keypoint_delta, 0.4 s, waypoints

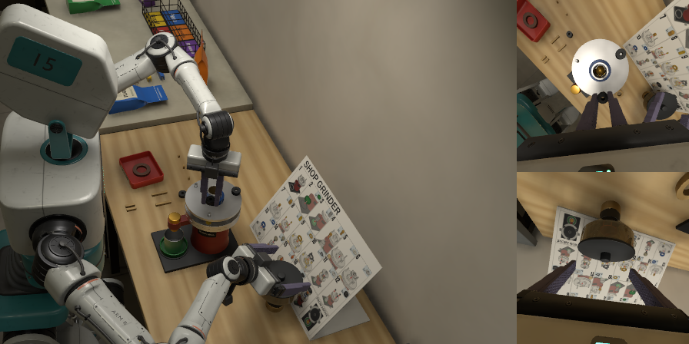R 232 1277 959, 69 53 49, -58 0 81, 128. L 13 1183 1094, 0 100 0, 99 0 -12, 23. Base. Camera 1434, 8 70 71, 99 -12 0

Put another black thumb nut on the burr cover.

R500500501 L499524493479501504524501495 B500500500
